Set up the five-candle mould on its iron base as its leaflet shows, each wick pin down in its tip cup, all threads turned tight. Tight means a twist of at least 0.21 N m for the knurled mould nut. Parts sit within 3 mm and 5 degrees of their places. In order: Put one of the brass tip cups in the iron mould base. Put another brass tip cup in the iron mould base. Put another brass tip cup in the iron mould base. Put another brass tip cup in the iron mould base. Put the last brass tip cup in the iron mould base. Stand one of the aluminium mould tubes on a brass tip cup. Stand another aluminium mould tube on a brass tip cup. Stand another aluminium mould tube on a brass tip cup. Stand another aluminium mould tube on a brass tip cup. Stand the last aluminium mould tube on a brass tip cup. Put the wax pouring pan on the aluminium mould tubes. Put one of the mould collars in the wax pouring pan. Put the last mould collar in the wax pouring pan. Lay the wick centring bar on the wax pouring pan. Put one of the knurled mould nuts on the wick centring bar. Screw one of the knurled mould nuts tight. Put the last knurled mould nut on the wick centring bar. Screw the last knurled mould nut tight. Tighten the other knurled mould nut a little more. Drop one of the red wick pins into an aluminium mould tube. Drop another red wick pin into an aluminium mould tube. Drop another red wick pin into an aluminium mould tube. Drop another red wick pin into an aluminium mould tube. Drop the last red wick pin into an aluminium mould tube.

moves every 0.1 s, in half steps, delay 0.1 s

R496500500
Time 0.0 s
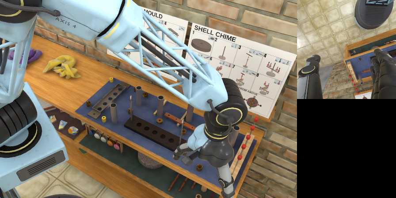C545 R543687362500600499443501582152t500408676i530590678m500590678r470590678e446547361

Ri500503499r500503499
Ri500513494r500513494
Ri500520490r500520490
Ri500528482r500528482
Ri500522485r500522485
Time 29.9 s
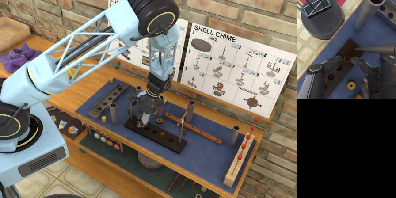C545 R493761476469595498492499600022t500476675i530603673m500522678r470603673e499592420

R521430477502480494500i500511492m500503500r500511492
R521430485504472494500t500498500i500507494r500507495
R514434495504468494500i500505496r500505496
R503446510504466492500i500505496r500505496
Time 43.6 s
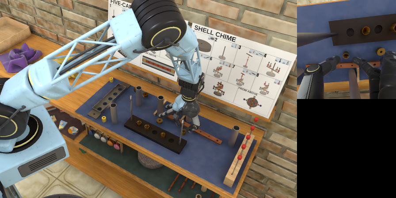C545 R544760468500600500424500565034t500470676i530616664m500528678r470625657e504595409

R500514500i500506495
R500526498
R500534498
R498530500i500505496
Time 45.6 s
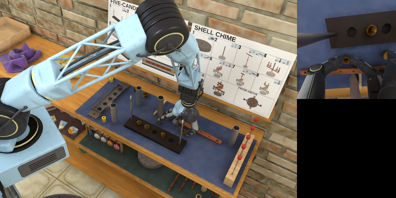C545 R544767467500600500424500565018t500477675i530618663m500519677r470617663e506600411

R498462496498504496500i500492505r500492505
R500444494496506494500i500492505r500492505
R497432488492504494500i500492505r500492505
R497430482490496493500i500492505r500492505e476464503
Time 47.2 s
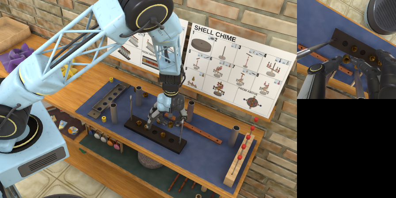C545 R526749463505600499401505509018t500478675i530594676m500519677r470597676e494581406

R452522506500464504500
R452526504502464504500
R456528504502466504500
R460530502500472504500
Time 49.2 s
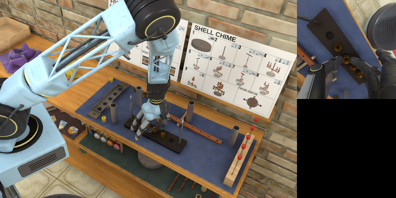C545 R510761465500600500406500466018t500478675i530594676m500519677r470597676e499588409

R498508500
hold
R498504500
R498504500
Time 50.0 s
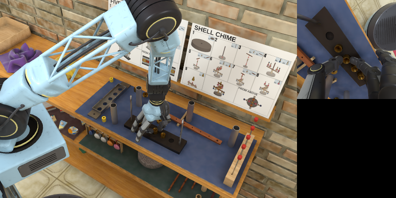C545 R511763465500600500406500466018t500478675i530594676m500519677r470597676e500589410

R494502500
hold
R498502502
R500502500
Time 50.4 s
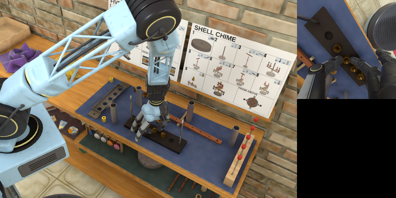C545 R510763465500600500406500466018t500478675i530594676m500519677r470597676e500589410

hold
R498502498
hold
R496502498
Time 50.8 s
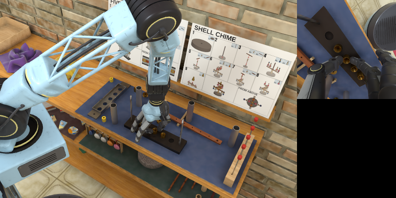C545 R511763465500600500406500466018t500478675i530594676m500519677r470597676e500590410

R494502498
R496502500
R498502502
hold
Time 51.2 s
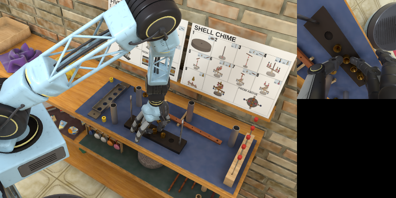C545 R510763465500600500406501466018t500478675i530594676m500519677r470597676e500589411

R498504498
hold
hold
hold
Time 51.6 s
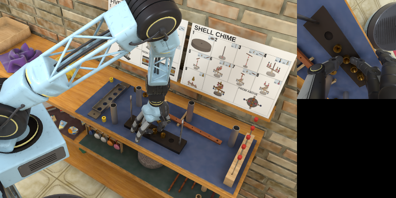C545 R510764465500600500406500466018t500478675i530594676m500519677r470597676e500590411

Rt500510496m500487495
R498502498t500503499m500495499
Rt500499500m500501500
R498500500
R498492500t500499500
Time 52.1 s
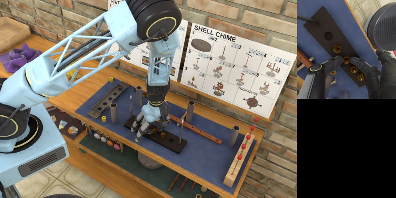C545 R510764465500600500406500466021t500477676i530594676m500521678r470597676e500590411

R496482500t500499500m500500499
R488466503500498500500t500497500i500502499m500503500r500502499
R478450509500496500500t500493500i500511495m500507500r500510494
R465434518500492500500t500490500i500516491m500511501r500516490
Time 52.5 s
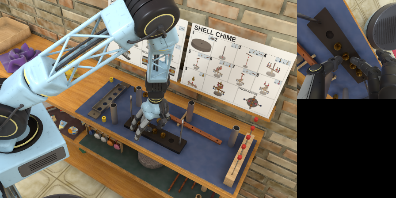C545 R509759465500600500406500466024t500475676i530595676m500522677r470598675e499587409

R449426529500488502500t500488500i500521488m500512500r500516490
R440426539498488502500t500487500i500519487m500513500r500516489
R434430547498488502500t500487500i500514490m500513500r500513490
R433436559498486502500t500487500i500508493m500513500
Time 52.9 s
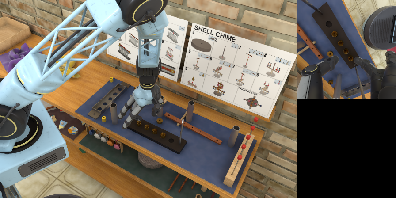C545 R499744472500600500409500459050t500462676i530618662m500536678r470617663e491577407

R431446568498486502500t500487500i500505496m500512500
R436458577500486502500t500487500m500512500r500502498e500508536
R438470585500486502500t500487500m500512500e508520546
R440484589500486502500t500487500m500512500r500501499e513530559
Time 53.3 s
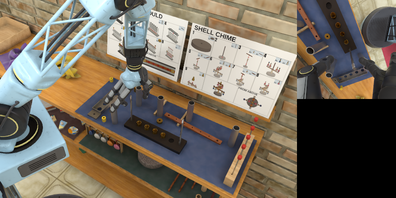C545 R487734484499600499413499451075t500450676i530625657m500548678r470624658e484570413

R441498593500486500500t500487500m500512500e514538571
R443512593500486500500t500487500m500512500e516546581
R447524591500484498500t500487500m500512500e518554585
R456542584502480498500t500486500m500512500
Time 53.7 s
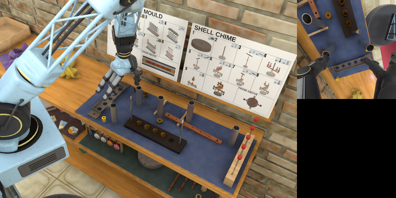C545 R474733505499600498419498441107t500434676i530625657m500565678r470624657e483574426

R468560576504476498500t500487500m500512500
R487576561504472498500t500489500m500511500
R506586546502468498500t500490500m500511500
R526588531502468500500t500491501m500511500
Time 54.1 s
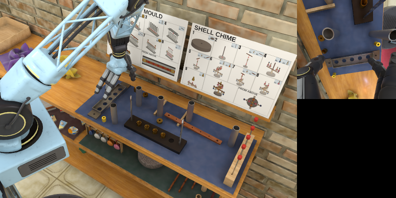C545 R469746520500600499431500427136t500420676i530625657m500579678r470624657e486586442

R535584522502472500500t500494501
R537564518502480500500t500494500
R531544520502486500500
R523522519
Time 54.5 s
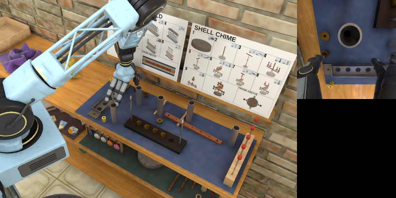C545 R476761525500600499446499416152t500411677i530625657m500588678r470624657e493602449

R513508511
R504500506
hold
hold
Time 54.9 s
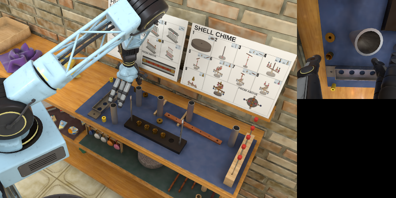C545 R478762528500600500447499415152t500410676i530625657m500588678r470624657e495606450

hold
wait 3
R496504498500498498500
R496510498
R496518498
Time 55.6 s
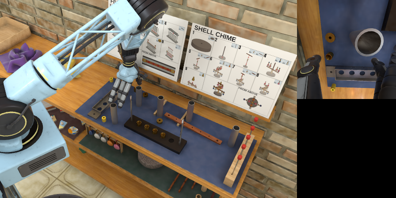C545 R478763527500600500448500415152t500409676i530625657m500588678r470624657e494606450

R498524498
R498522498e516536503
R498514498
R498506498
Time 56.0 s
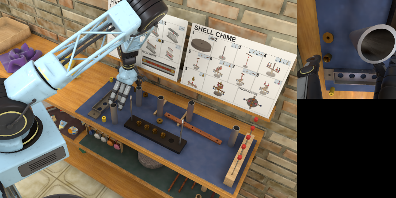C545 R478767527501600500448500415152t500409676i530625657m500588678r470624657e495608452

hold
hold
Rt500503500m500497500
Rt500506500m500493500
Rt500509500m500490500
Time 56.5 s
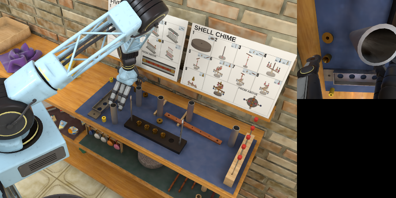C545 R478767527501600500448500415152t500410676i530625657m500588678r470624657e495609452

Rt500510499m500490499
Rt500509499m500490499
Rt500508500m500490500
Rt500507500m500489500
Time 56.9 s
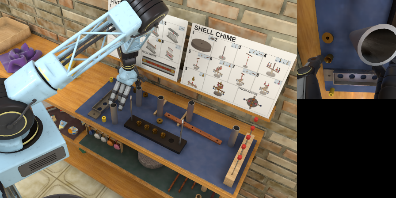C545 R478767527501600500448500415131t500421676i530625657m500575678r470624657e495609452

Rt500507500m500489500
Rt500507499m500488500
Rt500508499m500488500
Rt500508499m500488500
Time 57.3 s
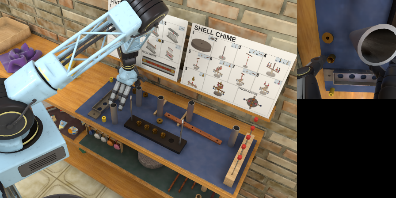C545 R478767527501600500448500415110t500429676i530625657m500562678r470624657e495609452

Rt500509500m500488500
Rt500509500m500488500
Rt500510500m500488500
Rt500510500m500488500
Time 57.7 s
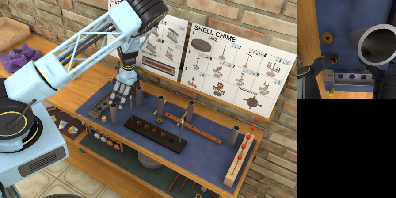C545 R478767527501600500448500415087t500437676i530625657m500548678r470624657e495609452

Rt500510500m500488500
Rt500510500m500489500
Rt500510500m500495500
Rt500511500m500495500
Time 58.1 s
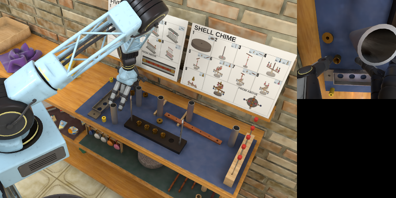C545 R478767527501600500448500415063t500448676i530625657m500534678r470624657e495609452

Rt500512500
Rt500512500m500498500
Rt500512500
Rt500502500i500499501m500495499r500499501
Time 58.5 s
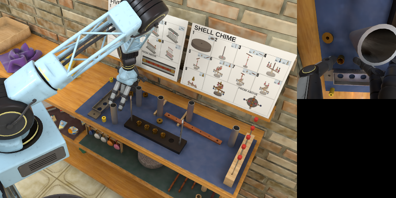C545 R478767527501600500448500415047t500460676i530625657m500530678r470624657e495609452

Rt500505499i500496503m500488497r500494505
Rt500510497i500493506m500481494r500493506
Rt500511497i500493506m500484495r500492506
R498502498t500502501i500504497m500510503r500505496
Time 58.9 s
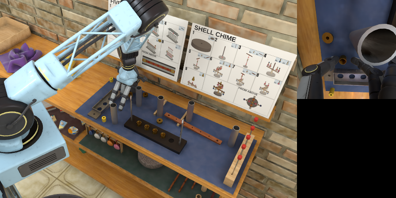C545 R478767527501600500448500415030t500467675i530621660m500520675r470620661e495609452

Rm500517505
Rt500496502m500519505
R498500498t500498501m500507502
Rm500501500
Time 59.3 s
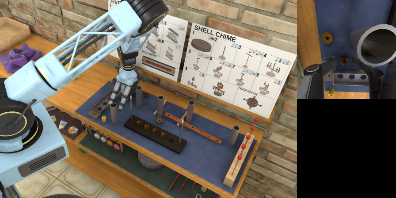C545 R478767527501600500448500415037t500469676i530624658m500529678r470625657e495609452

hold
R496502498
hold
hold
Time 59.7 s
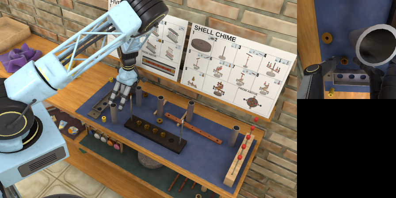C545 R478767527501600500448500415039t500468676i530624657m500530678r470625657e495609452

R498500498
hold
hold
R498500498
hold
R498502496
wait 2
R496500498
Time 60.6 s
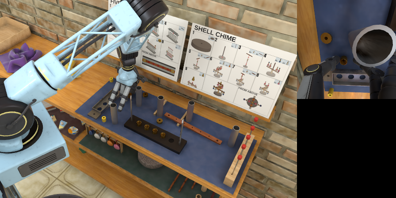C545 R478768526501600500448500415039t500468676i530624657m500530678r470625657e495608452

hold
hold
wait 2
R496500496
hold
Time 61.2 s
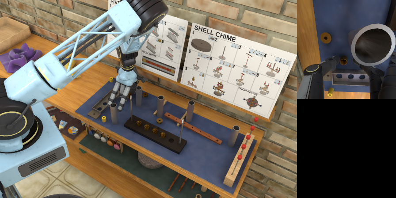C545 R478767526501600500448500415039t500468676i530624657m500530678r470625657e495608452

hold
R498502498
hold
hold
hold
